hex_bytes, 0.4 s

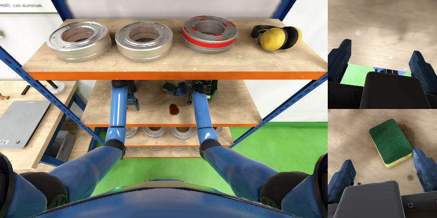R 76 668 617, -49 62 61, 78 0 62, 94. L -216 687 466, 0 100 0, 100 0 0, 94. Camera 749, 0 83 56, 100 0 0

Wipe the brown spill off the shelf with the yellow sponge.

82280281F8088237F20007FA7FF7FB800800800000
